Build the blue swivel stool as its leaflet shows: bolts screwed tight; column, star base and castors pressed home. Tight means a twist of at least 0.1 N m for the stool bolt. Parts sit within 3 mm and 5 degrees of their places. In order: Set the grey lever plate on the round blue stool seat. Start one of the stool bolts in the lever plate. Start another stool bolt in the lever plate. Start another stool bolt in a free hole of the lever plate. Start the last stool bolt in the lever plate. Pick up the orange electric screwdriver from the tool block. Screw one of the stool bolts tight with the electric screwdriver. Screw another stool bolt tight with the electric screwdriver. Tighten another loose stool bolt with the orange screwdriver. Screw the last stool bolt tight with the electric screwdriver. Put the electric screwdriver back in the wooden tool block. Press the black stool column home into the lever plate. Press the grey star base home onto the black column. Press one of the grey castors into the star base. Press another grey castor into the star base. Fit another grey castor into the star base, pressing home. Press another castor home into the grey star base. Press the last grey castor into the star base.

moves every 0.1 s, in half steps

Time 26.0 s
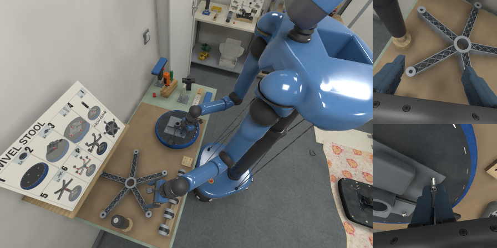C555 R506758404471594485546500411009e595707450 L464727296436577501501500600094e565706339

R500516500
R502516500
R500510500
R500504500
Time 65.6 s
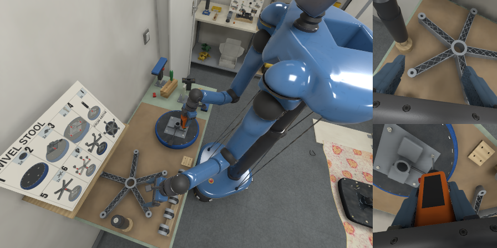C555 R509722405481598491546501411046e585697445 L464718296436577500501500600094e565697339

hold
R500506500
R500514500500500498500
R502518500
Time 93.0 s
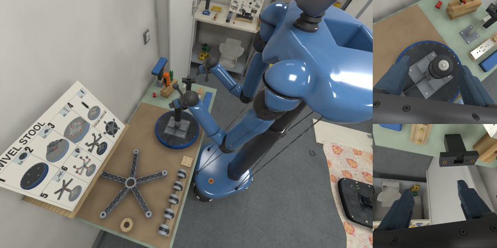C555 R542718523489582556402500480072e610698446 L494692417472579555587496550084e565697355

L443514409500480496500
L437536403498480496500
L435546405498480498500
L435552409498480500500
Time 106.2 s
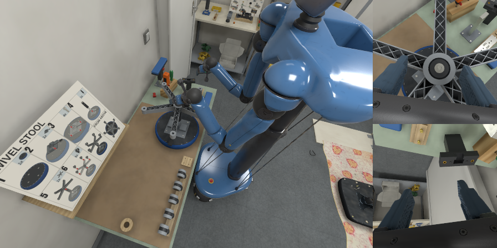C555 R542718523489582556402500480072e610698446 L497688419469577556593512535083e565697355

L498510384481538527500
L498522382481534525500
L498528382481532523500
L496532384481528523500
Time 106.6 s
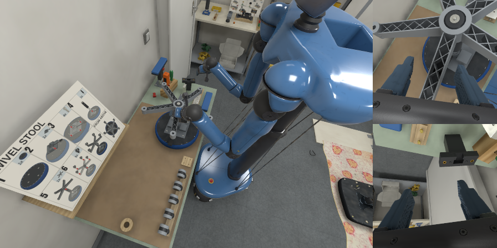C555 R542717522489582556402500480072e610698446 L496692393469578554594533507068e573698349

L496536384481526523500
L494538382479526523500
L492540382477526523500
L490542384477526523500
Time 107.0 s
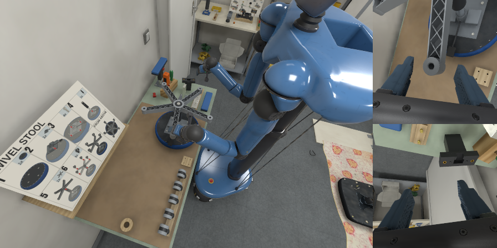C555 R542717522489582556402500480072e610698446 L495699368465580549586549482068e580698348

L486546385477528523500
L486548387475528521500
L486548387475528521500
L486550387475530521500
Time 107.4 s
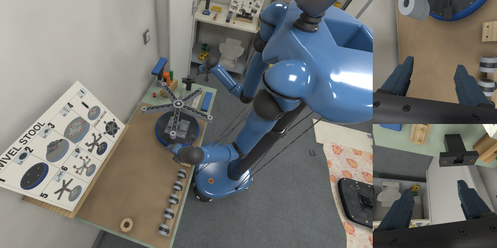C555 R542717522489582556402500480072e610698446 L492709343461581544570557456068e579699348

L488552386473530521500
L490552386473528523500
L490552386473528523500
L490552388471530523500
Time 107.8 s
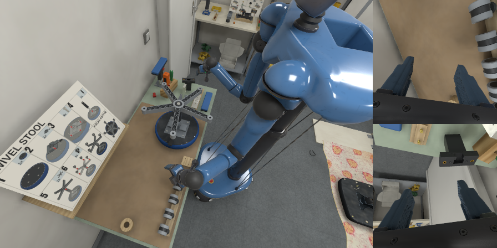C555 R542717522489582556402500480072e610698446 L490720319456582537547557432068e574698345

L492554388469530524500
L492554388469528524500
L492556388469528524500
L492558390467530524500
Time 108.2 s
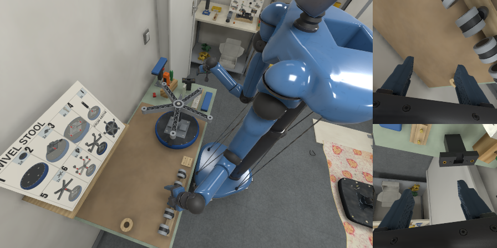C555 R542717522489582556402500480072e610698446 L489730298450581531523547415068e569698337

L493560392467532524500
L495562392465532524500
L495566396461532524500
L494570412461532524500
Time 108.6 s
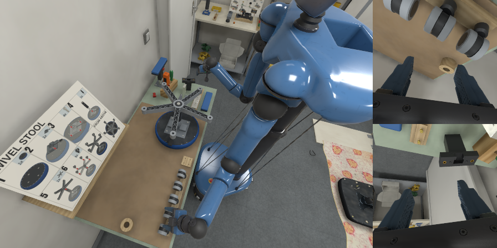C555 R542717522489582556402500480072e610698446 L487744272441577524490522403068e564695326

L496570430463532520500
L498560456473522513500
L499544480484510507500
L500524494494504502500
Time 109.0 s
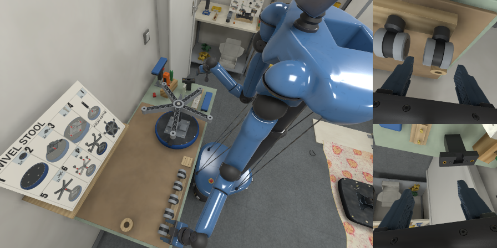C555 R542717522489582556402500480072e610698446 L486757261436574520472501404068e561692317

hold
hold
hold
hold
hold
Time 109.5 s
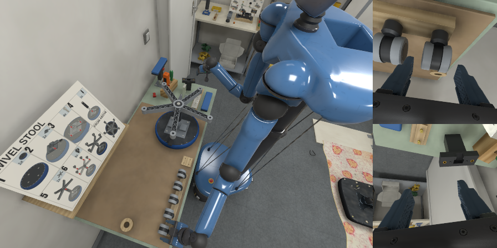C555 R542717522489582556402500480072e610698446 L486758261436574520471501404068e561692317

L500502500
hold
hold
hold
L496514500
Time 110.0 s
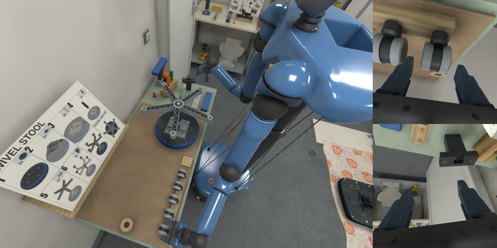C555 R542717522489582556402500480072e610698446 L486758261436574520471501404068e561692317

L492526502498500500500
L490530503
L492528502
L494524502
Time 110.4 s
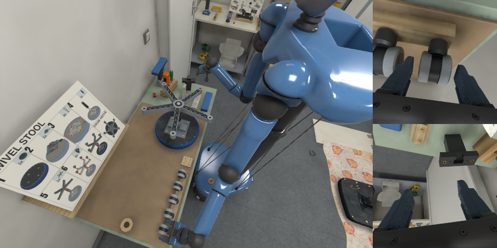C555 R542717522489582556402500480072e610698446 L485764262436574519471500404068e559690315

L496520502
L498512502
hold
hold
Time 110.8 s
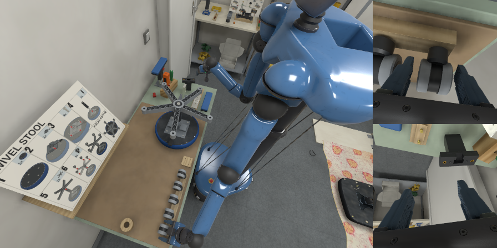C555 R542717522489582556402500480072e610698446 L484767262436574519471500404068e558690313

L500498500500500500460
L500500500500500500460
L500500500500500500460
hold
L500498500500500500460
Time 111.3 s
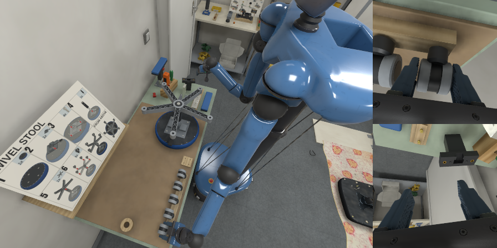C555 R542717522489582556402500480072e610698446 L484767262436574519471500404051e558690313

L500500500500500500460
L500500500500500500490
L502500500500500500490
L500500500500500500490
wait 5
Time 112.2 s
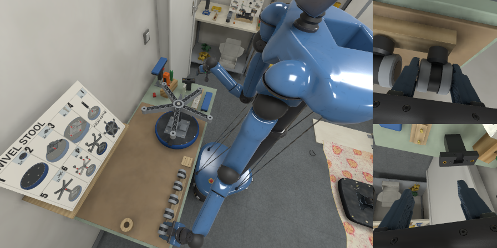C555 R542717522489582556402500480072e610698446 L484767262436574519471500404051e558690313

L500478500
L500454502
L497432512498502500500
L491418526496502502500
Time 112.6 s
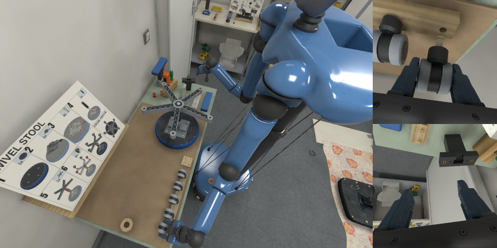C555 R542717522489582556402500480072e610698446 L483756264436575519470498404051e560692318

L486410549494502502500
L486410571496504500500
L484418587496506500500
L485428597496506500500
